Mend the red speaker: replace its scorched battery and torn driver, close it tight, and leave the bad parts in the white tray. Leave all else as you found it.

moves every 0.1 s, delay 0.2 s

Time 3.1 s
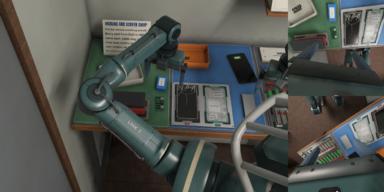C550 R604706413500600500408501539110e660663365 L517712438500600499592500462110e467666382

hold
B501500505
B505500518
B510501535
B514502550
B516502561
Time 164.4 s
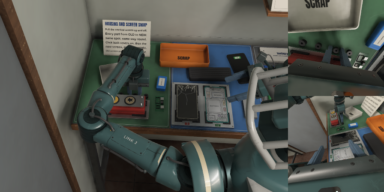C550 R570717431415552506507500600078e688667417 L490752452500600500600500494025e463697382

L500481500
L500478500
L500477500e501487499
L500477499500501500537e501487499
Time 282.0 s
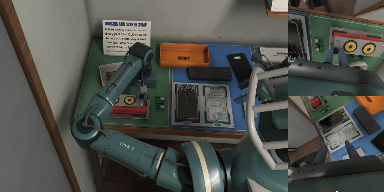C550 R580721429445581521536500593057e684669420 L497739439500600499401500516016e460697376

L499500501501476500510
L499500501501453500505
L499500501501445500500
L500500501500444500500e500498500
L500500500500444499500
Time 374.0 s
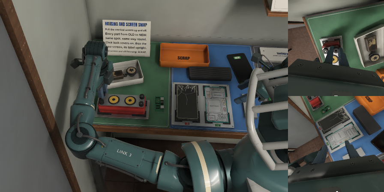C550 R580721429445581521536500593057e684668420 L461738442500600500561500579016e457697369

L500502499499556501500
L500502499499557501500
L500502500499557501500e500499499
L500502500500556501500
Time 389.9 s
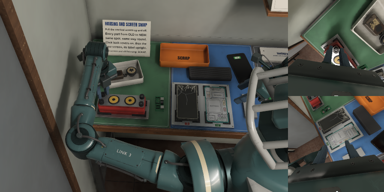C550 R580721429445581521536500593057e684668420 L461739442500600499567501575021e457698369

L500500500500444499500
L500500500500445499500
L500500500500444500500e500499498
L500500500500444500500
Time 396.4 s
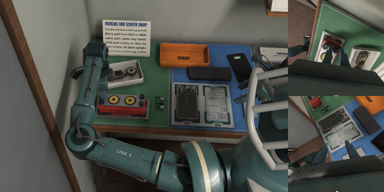C550 R580721429445581521536500593057e684668419 L461739442500600500469500595021e457699369

hold
hold
L500500500500500500500
hold
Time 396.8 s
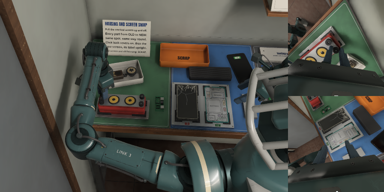C550 R580721429445581521536500593057e684668419 L461739442500600500443500582021e457699369

hold
L500500500500523500478
L500500500500547500500
L500500500500555500500e500499499
L500500500500555500500
L500500500500556500500
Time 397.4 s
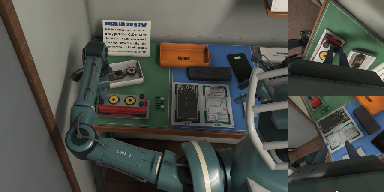C550 R580721429445581521536500593057e684668420 L461739442500600500494500600017e457699369

L500500500500557501500
Re500501500 L500500500500556501500e500497499
L500500500500555501500
L500500500500555501500
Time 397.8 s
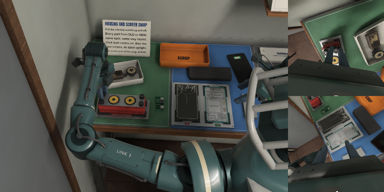C550 R580721429446581521536500593057e684668420 L461739442500600500570500571016e457699369

L500500500500556501500
L500500500500557501500
L500500500500556501500
L500500500500556501500e500498499
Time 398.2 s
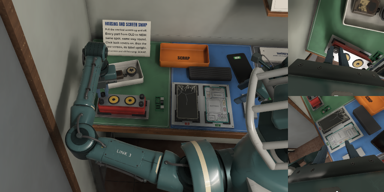C550 R580721429446581521536500593057e684668420 L461739442501600500600499496016e457699369

L500500500500555501500
L500500500500556501500
L500500500500556501500
L500500500501556501500
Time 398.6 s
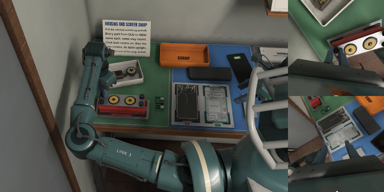C550 R580721429445581521536500593057e684667420 L461739442501600499564499423016e457699369

L500500500501556501500e500498497
L500500500501555501500
L500500500500556501500
L500500500500556501500
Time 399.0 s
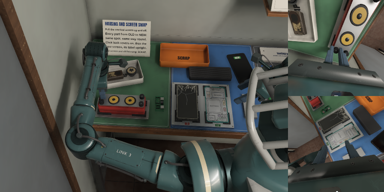C550 R580721429445581521536500593057e684668420 L461739442500600500487500401016e457699369

L500500500500498500500
hold
hold
hold
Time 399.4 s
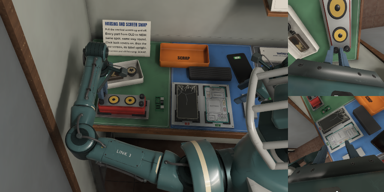C550 R580721429445581521536500593057e684668420 L461739442500600500467500406016e457699369

hold
L500500500500507500500
L500500500500516500500
L500500500500520500500
L500500500500520500500
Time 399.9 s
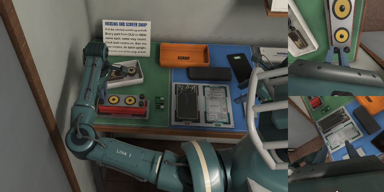C550 R580721429445581521536500593057e684668420 L461739442500600500461500408016e457699369

L500500500500513500500
hold
hold
L500500500500502500510
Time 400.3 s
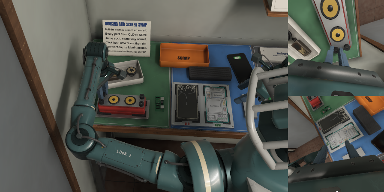C550 R580721429445581521536500593057e684668420 L461739442500600500443500418016e457700369

L500500500500502500507
hold
hold
hold
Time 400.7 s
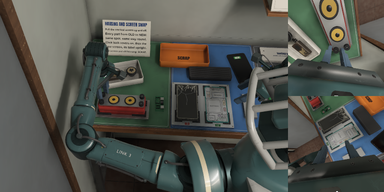C550 R580721429445581521536500593057e684668420 L461739442500600500441500419023e457700369

hold
L500498500
L500496500
L500493500
L502490500500499500540
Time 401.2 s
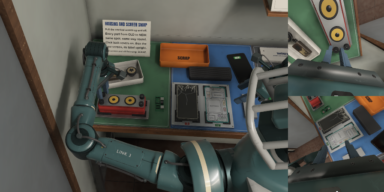C550 R580721429445581521536500593057e684668420 L461738442500600500441500419023e457699369

L509488503500498500540e502493504
L519488507500498500540
L533492512500495500533
L545498516500492500500
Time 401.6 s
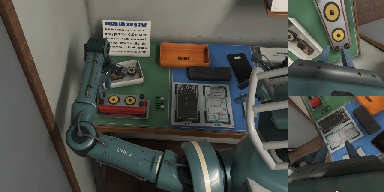C550 R580721429445581521536500593057e684668420 L465733444500600500443500418046e458697371

L551501518500491500500
L551502518500492500500
L552502517500492499500e516498528
L551502517500491499500e518496528
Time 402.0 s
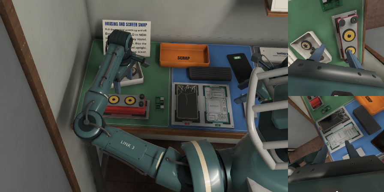C550 R580721429446581521536500593057e684667420 L486733451500600500453500412070e463697382

L551502518500492500500e521497529
L551503518500492500500
L551503518501491500500
L551504518501491499500
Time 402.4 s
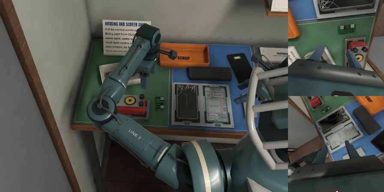C550 R580721429446581521536500593057e684667420 L509734458500600500465499406070e473696395

L551504518500492499500
L551504518500492500500
L552504518500492500500e538495526
L551503518500492500500
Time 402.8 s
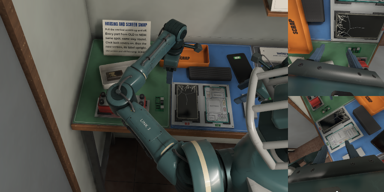C550 R580721429446581521536500593057e684667420 L531736466500600500477500403070e487697407

L550503518501492500500
L550504517500492499500
L551504517500491499500
L548505517501492500500
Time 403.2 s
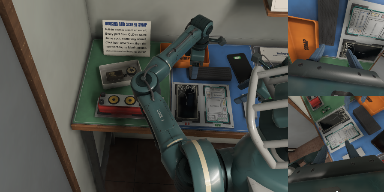C550 R580721429446581521536500593057e684667420 L553737473500600499490499401070e506695417

L537510513501494500500
L524513508500496500500
L511513504
L503511502
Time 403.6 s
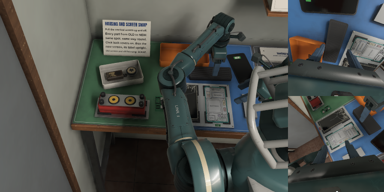C550 R580721429446581521536500593057e684667420 L570741478500600499499499400070e524696420

L500508501
L499504500
L500502500
hold
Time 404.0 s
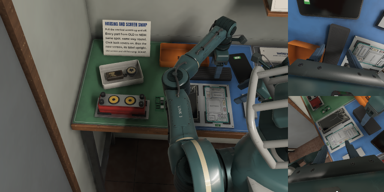C550 R580721429445581521536500593057e684667420 L571744479500600500500500400070e525698421

L500500500
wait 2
L499503502501502500500
L498507503501503500500
L498513502500502500500
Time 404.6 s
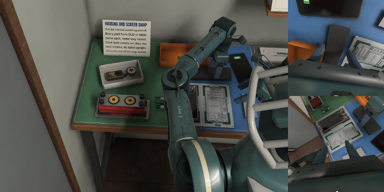C550 R580721429445581521536500593057e684667420 L571745479500600500499500400070e524698420

L499517501
L500514500
L500508500
L500503500
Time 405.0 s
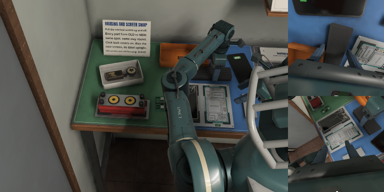C550 R580721429445581521536500593057e684667420 L570751480500600500497500400070e524702420

hold
L500500500
L500500500500500500460
L500500500500500500460
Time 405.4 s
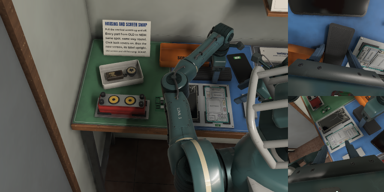C550 R580721429445581521536500593057e684667420 L570752480500600500497500400070e524702420

L500500500500500500460
L500500500500500500460
L500500500500500500490
L500500500500500500490
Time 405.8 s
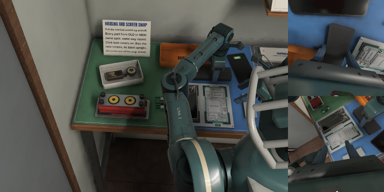C550 R580721429445581521536500593057e684667420 L570752480500600500497500400059e524702420

L500500500500500500490
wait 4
L500498500
L500496500
L500492500e499493501
L500489500e500491500
L500485500e501491500
L500482500e502491500
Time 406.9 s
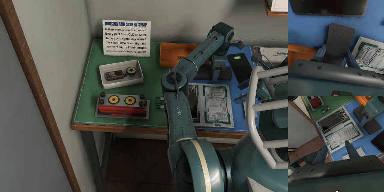C550 R580721429446581521536500593057e684668420 L570750480500600501497501400059e524700420

L500482500e502489500
L498482499
L490482495
L480484490
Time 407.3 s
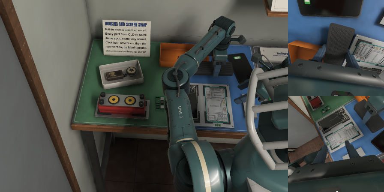C550 R580720429445581521536500593057e684667420 L570742480500600500497500400059e524695420

L467489484500501500500
L458495479
L454498476
L454497476
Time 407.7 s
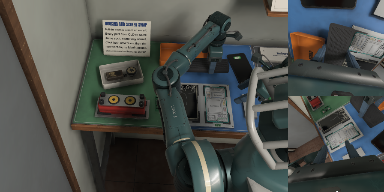C550 R580721429445581521536500593057e684667420 L559736475500600501496501400059e508695417

L454498476e454501477
L454498476e458500475
L454498477499501500500e461501473
L454498477
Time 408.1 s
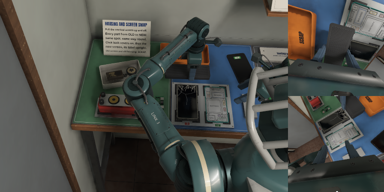C550 R580721429445581521536500593057e684668420 L539735464500600501496501400059e488696408

L454497477
L454498476
L454498476
L454498476500501500500
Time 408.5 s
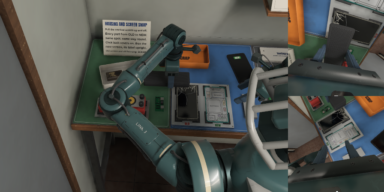C550 R580721429445581521536500593057e684668420 L519734455500600500495500400059e472697395

L454497477
L454497477e479497463
L457498478
L460499480
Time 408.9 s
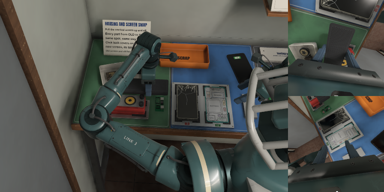C550 R580721429445581521536500593057e684668420 L499733444501600501494501400059e461698379

L471501486
L482503491
L492502496500501501500
hold
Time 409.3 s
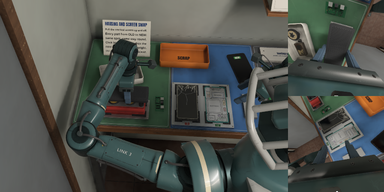C550 R579721429445581521536500593057e684668420 L484733437501600501494501400059e457698369

hold
hold
hold
hold
